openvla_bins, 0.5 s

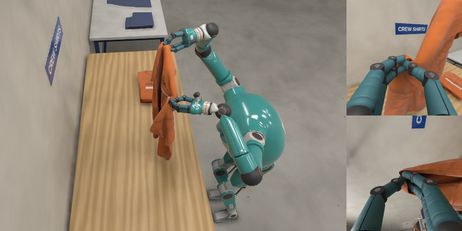R -31 -320 1386, -90 35 -26, 4 66 75, 0, tips 0 -4 146, 12 4 147, -12 5 147. L 2 -64 1413, -92 -20 34, 38 -66 65, 0, tips 0 5 145, 12 -6 147, -12 -3 146. Base. Camera 2375, 3 -70 -72

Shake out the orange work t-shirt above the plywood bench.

128 128 128 128 128 128 0 128 128 128 128 128 128 128 128 128 128 128 128 128 128 128 1 128 128 128 128 128 128 128 128 128 128 128 128
